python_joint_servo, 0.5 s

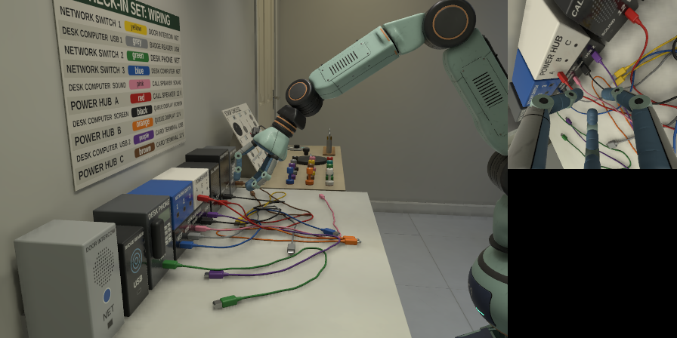R joints 4 12 99 38 28 134, 599 31 125, 55 24 -80, -79 -16 -59, 32, tips 0 -24 147, 21 12 147, -21 12 147. Torso joints 115. Base. Camera 394 1000 381, 18 -96 -22, -98 -19 -1
arm.servo_j([0.065, 0.210, 1.734, 0.655, 0.489, 2.333])
arm.gripper.move(0.032)
arm.move_thumb(0.000, -0.024, 0.147)
arm.move_index(0.021, 0.012, 0.147)
arm.move_middle(-0.021, 0.012, 0.147)
torso.move(0.115)
base.move(0.000, 0.000, 0.000)

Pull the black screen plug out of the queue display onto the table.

arm.servo_j([0.093, 0.399, 1.354, 0.160, 1.064, 2.608])
arm.gripper.move(0.033)
arm.move_index(0.022, 0.013, 0.147)
